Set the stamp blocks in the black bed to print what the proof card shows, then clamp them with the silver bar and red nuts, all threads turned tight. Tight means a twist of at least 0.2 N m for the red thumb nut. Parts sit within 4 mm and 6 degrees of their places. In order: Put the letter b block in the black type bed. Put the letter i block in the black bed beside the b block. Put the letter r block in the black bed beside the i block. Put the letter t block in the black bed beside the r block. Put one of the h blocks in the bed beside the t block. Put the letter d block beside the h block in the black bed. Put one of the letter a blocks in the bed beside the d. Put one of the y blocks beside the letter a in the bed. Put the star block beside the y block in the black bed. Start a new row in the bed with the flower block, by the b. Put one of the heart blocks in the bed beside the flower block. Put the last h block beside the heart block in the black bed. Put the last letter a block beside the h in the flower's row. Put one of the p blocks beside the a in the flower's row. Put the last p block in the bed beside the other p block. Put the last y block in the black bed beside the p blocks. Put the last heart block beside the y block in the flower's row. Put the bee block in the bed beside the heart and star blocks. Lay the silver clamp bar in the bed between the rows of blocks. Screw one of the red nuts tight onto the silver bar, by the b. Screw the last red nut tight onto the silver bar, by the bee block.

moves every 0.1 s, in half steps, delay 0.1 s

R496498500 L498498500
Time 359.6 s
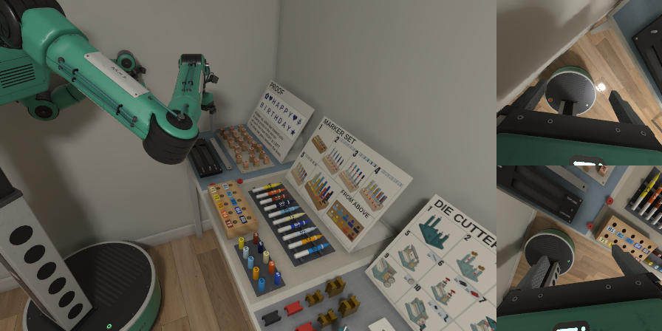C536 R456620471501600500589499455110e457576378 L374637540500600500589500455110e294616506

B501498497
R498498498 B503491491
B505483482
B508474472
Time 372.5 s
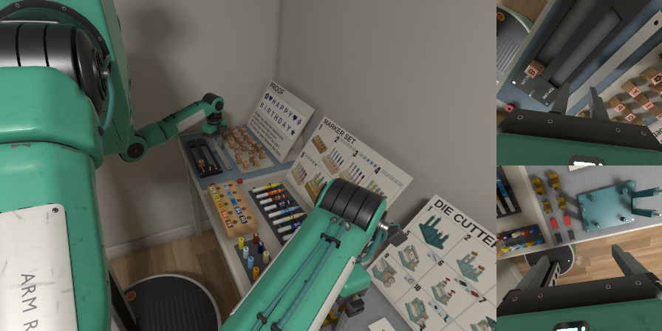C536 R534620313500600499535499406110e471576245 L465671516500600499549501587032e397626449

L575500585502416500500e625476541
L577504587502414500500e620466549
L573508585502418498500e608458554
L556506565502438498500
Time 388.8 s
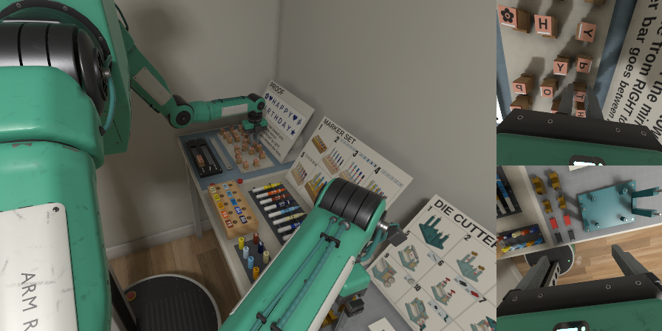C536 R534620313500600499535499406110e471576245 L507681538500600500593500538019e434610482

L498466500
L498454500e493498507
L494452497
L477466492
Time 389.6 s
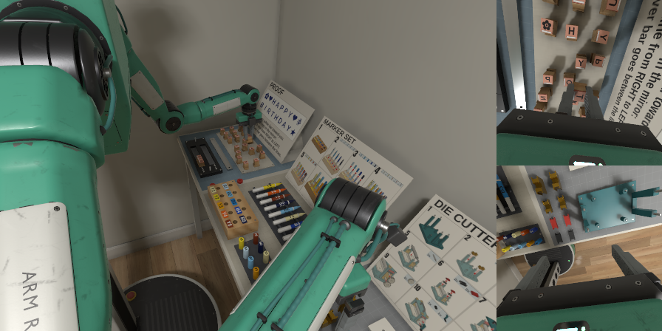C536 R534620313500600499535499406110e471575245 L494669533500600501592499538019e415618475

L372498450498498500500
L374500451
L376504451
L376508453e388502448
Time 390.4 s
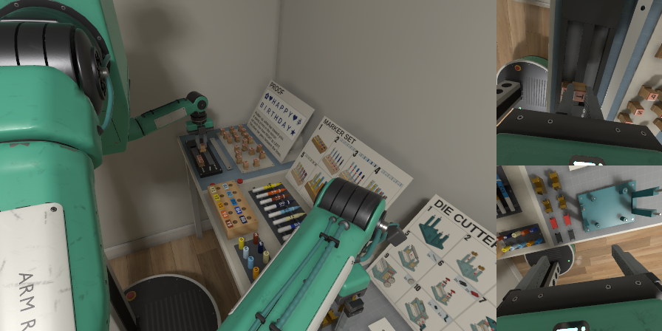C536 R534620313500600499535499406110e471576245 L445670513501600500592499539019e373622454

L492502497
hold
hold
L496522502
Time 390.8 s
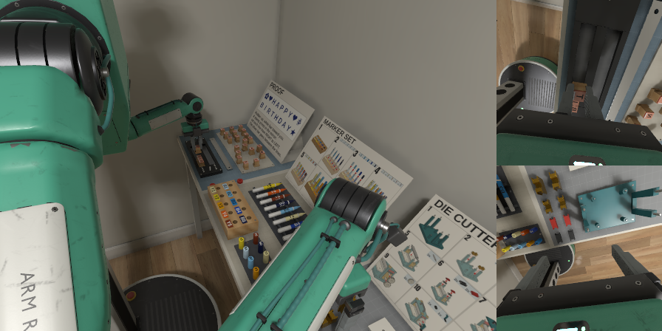C536 R534620313500600499535499406110e471576245 L442670512499600500592500540019e371622453

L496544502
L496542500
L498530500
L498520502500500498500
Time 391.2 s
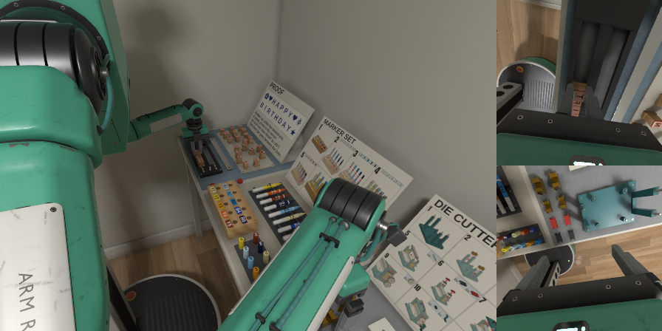C536 R534620313500600499535499406110e471576245 L442677512499600500592500540019e371622452

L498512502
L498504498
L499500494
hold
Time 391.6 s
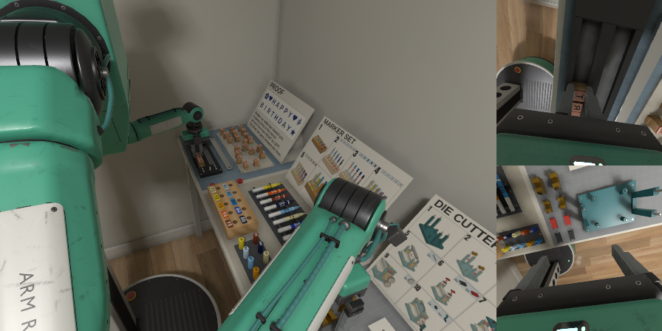C536 R534620313500600499535499406110e471576245 L442681512500600500592500540019e371622451

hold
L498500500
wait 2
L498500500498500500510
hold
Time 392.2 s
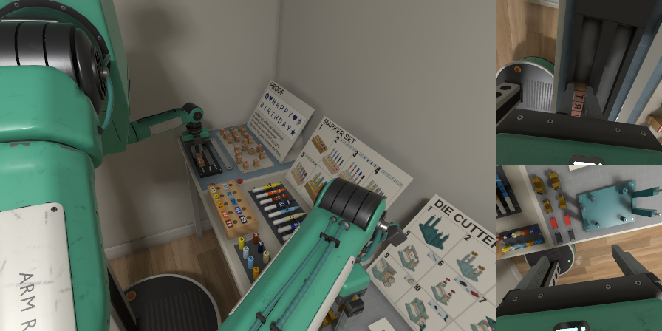C536 R534620313500600499535499406110e471576245 L442681511500600500592500540019e371622451

L498498502500500500500
L498498502
L498494500
L498472500
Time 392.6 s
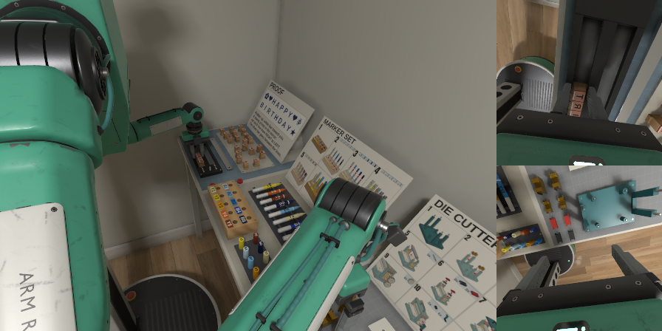C536 R534620313500600499535499406110e471576245 L442681511500600500592500540029e371622451

L500450502500502500503
L511460513500514500500
L528482529500530500500
L552490549500552500500
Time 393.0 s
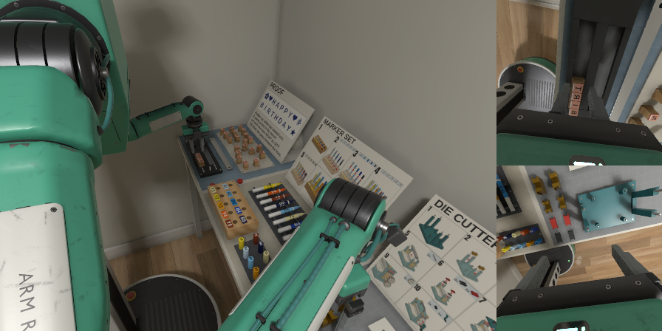C536 R534620313500600499535499406110e471576245 L443673512500600500593500536032e371622453

L568492566500572500500
L578492575500582500500
L578494575498582500500
L576498575498582500500
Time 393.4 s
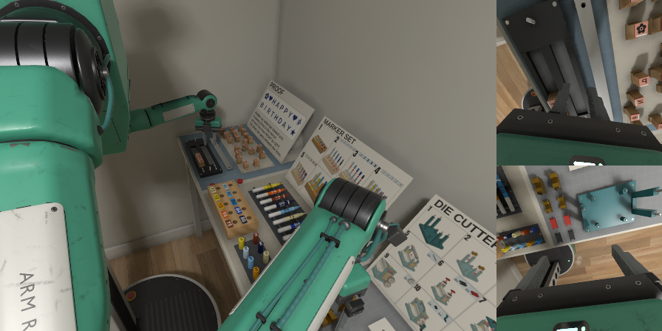C536 R534620313500600499535499406110e471576245 L460671528500600500598500478032e382616482

L578502575500584500500
L578506575500584498500
L574508573500578498500
L557506557500560498500
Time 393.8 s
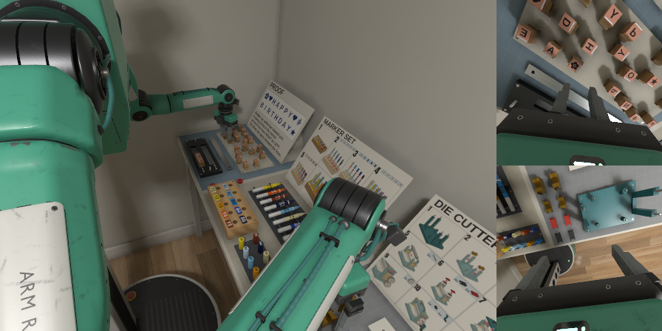C536 R534620313500600499535499406110e471576245 L475672543499600500571500429032e394609497

L537504535500540498500
L517502516500520498500
hold
L498498498502500500500
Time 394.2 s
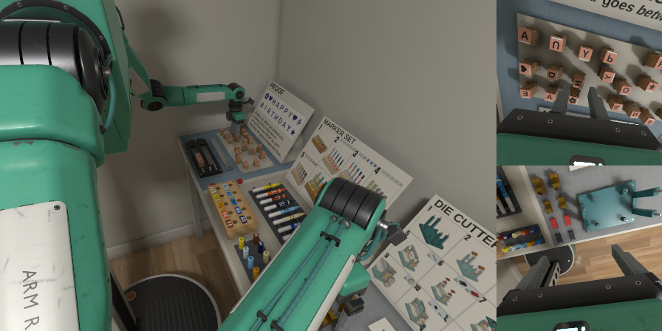C536 R534620313500600499535499406110e471575245 L485673552500600499544499410032e405604504

hold
hold
hold
hold
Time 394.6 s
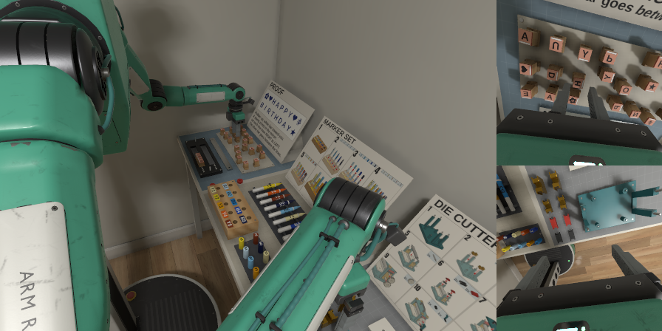C536 R534620313500600499535499406110e471575245 L485673552500600500544500410032e405604504

hold
L498498498
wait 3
L498520502
L497540506500498500500
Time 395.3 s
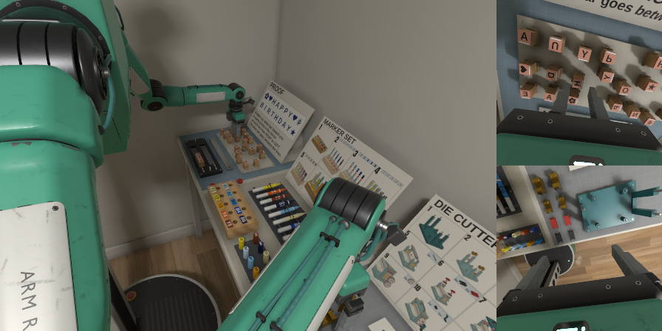C536 R534620313500600499535499406110e471575245 L485675552500600500544500410032e406604504

L500532504
L500514502
L498504500500500498500
L498500500500500498468
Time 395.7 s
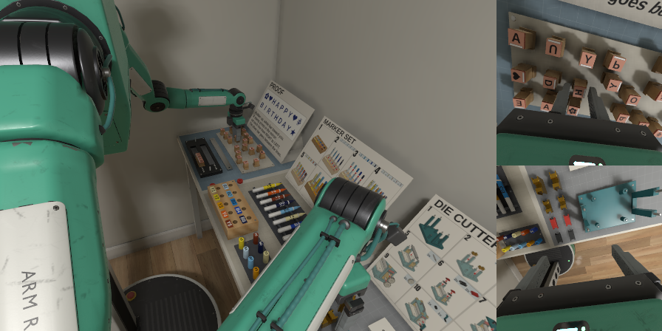C536 R534620313500600499535499406110e471575245 L485680552500600500545500411032e408605503

L498498500
hold
hold
L498496500
L498482498
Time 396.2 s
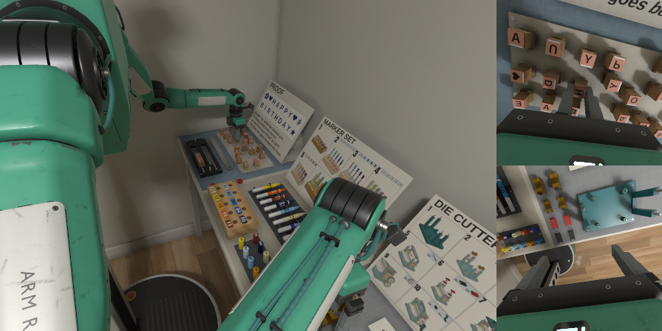C536 R534620313500600499535499406110e471575245 L485680552500600500545500411019e408605503

L498466498
L498454500
L494450497500502500500
L483466486500514502500
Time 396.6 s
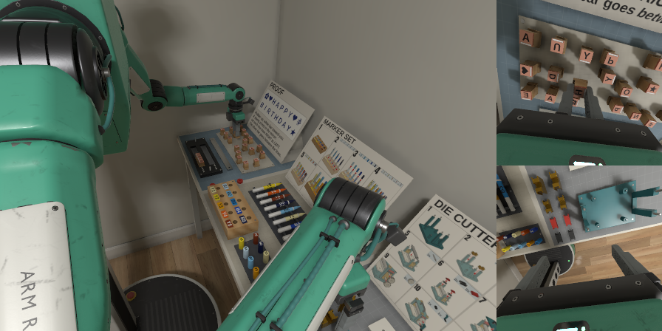C536 R534620313500600499535499406110e471575245 L485672552501600500545500411019e406604504

L468486475498532502500
L444494455498558500500
L421494439498578500500
L410496430498586500500
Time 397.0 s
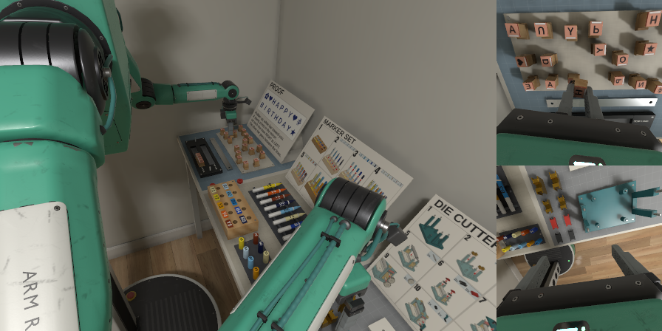C536 R534620313500600499535499406110e471575245 L476669545500600500513501401019e394603506

L410498430498590500500
L412500430498590500500
L414502430498588500500
L414506430498588500500
